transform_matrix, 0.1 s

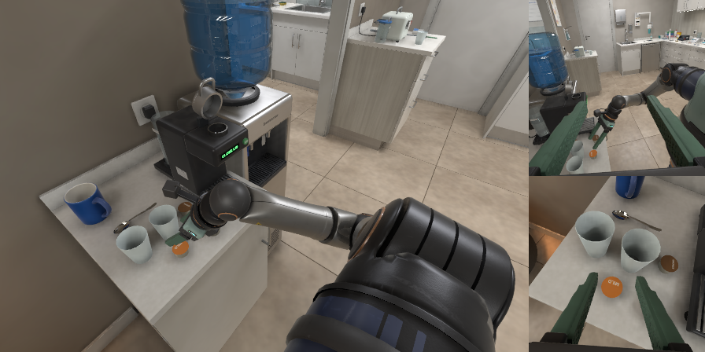R 455 -222 899, 65 16 -74, 31 -95 6, 50. L 370 79 1293, -20 -97 -16, -98 20 1, 80. Camera 90 -67 1371, 45 -60 -66, -80 -60 0
right matrix: 0.692 0.309 0.652 0.455 0.270 -0.949 0.163 -0.222 0.669 0.064 -0.740 0.899; gripper: 0.050
left matrix: -0.027 -0.980 -0.199 0.370 -0.163 0.201 -0.966 0.079 0.986 0.006 -0.165 1.293; gripper: 0.080

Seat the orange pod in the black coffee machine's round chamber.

right matrix: 0.715 0.259 0.650 0.455 0.190 -0.966 0.176 -0.218 0.673 -0.003 -0.740 0.871
